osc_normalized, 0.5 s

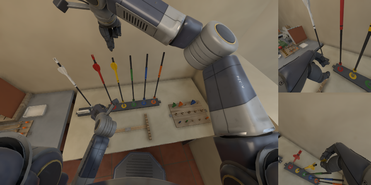R 532 143 542, 0 0 -100, 98 19 0, 2, tips 15 37 124, 24 54 125, 6 54 125, -10 43 56, -22 42 51. L 386 214 217, 45 -10 -89, -42 -90 -11, 22, tips 16 -28 125, 24 -66 125, 7 -65 126, -10 -40 66, -21 -39 60. Base. Camera 106 4 790, 59 2 -81, 4 -100 0

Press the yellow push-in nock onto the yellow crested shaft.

[-0.005, -0.005, -0.004, 0.000, 0.000, 0.000, 1.00, 0.000, 0.000, 0.000, 0.000, 0.000, 0.000, 0.000, 0.000, 0.000, 0.000, 0.000, 0.000, 0.000, 0.000, 0.000, 0.000, 0.000, 0.000, 0.000, 0.000, 0.000, 0.52, 0.000, 0.000, 0.000, 0.000, 0.000, 0.000, 0.000, 0.000, 0.000, 0.000, 0.000, 0.000, 0.000, 0.000, 0.000, 0.000, 0.000, 0.000]
